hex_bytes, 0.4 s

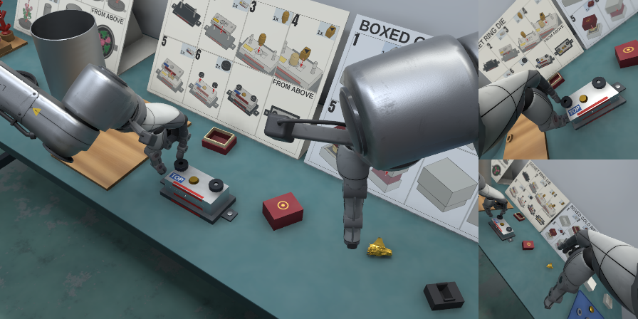R 125 406 375, 0 100 0, 28 0 96, 104, tips 9 -10 133, 25 112 135, 7 113 135, -11 113 131. L -130 624 661, 0 100 0, -58 0 -81, 18, tips 15 -27 134, 16 -75 135, 7 -48 79, -11 -43 71. Base. Camera 688, 0 69 73, 100 1 0

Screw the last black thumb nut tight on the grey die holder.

8068027FF8008008000008008008008008008008008008008008008008EA853804800800800D5C800800800800800800801810810800800800800803802
